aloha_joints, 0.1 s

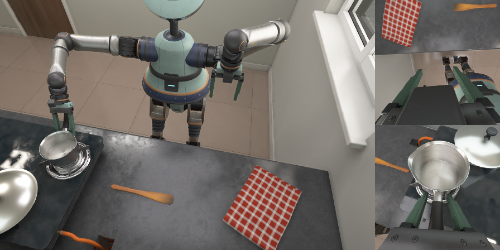R joints 125 81 -122 107 -94 57 16, 502 -393 192, 56 12 -82, 20 -98 0, 49. L joints -20 138 51 95 137 -103 40, 358 252 404, 0 0 -100, 0 -100 0, 80. Torso joints 370. Camera 979 200 1014, -60 -8 -80, -16 99 3
[-0.350, 2.400, 0.895, 1.658, 2.393, -1.790, 0.706, 1.00, 2.178, 1.420, -2.130, 1.876, -1.632, 0.988, 0.273, 0.61, 0.370]

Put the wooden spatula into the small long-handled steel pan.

[-0.350, 2.400, 0.895, 1.659, 2.392, -1.790, 0.705, 1.00, 2.177, 1.419, -2.131, 1.876, -1.632, 0.989, 0.274, 0.65, 0.370]
